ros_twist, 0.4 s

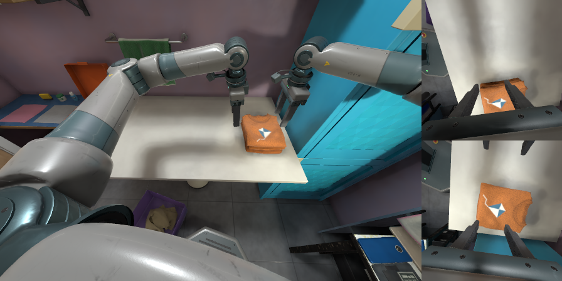R 676 -123 190, 7 -4 -100, 95 30 6, 73. L 618 67 190, 10 -11 -99, 95 30 6, 74. Base. Head 18 50. Camera 130 23 602, 61 20 -77, 31 -95 0

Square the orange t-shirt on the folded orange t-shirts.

right_twist: {linear: {x: -0.091, y: 0.007, z: 0.035}, angular: {x: 0.01, y: 0.02, z: 0.00}}
right_gripper: {position: 0.080}
left_twist: {linear: {x: -0.092, y: 0.030, z: 0.035}, angular: {x: 0.03, y: 0.03, z: 0.00}}
left_gripper: {position: 0.080}
cmd_vel: {linear: {x: 0.000, y: 0.000}, angular: {z: 0.000}}
head: {pan: 0.00, tilt: 0.00}
